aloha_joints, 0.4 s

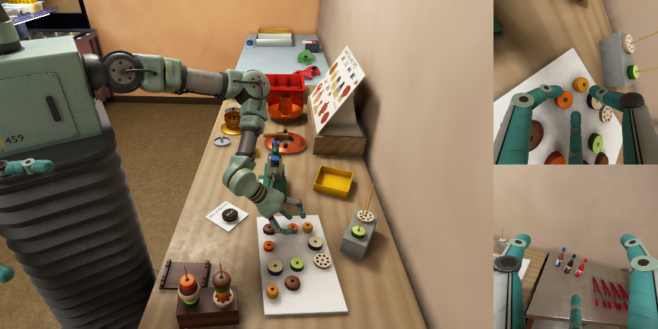R joints 46 20 -23 136 70 -83 140, 500 -5 506, 63 77 -7, 76 -63 -14, 142, tips 0 -82 147, 71 41 147, -71 41 147. L joints 20 78 -69 113 37 -90 -28, 329 584 56, 31 63 -72, 37 62 70, 48, tips 0 32 147, 28 -16 146, -28 -16 147. Torso joints 479. Base. Camera 886 129 764, -73 38 -57, 47 88 -2
[0.350, 1.353, -1.212, 1.970, 0.647, -1.572, -0.489, 0.34, 0.000, 0.032, 0.147, 0.028, -0.016, 0.146, -0.028, -0.016, 0.147, 0.811, 0.346, -0.401, 2.367, 1.225, -1.450, 2.445, 1.00, 0.000, -0.082, 0.147, 0.071, 0.041, 0.147, -0.071, 0.041, 0.147, 0.479, 0.000, 0.000, 0.000]

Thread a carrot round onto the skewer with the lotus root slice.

[0.342, 1.319, -1.220, 1.892, 0.601, -1.507, -0.514, 0.34, 0.000, 0.032, 0.146, 0.028, -0.016, 0.146, -0.028, -0.017, 0.147, 0.811, 0.346, -0.400, 2.368, 1.225, -1.450, 2.445, 1.00, 0.000, -0.082, 0.147, 0.071, 0.041, 0.147, -0.071, 0.041, 0.147, 0.479, 0.000, 0.000, 0.000]
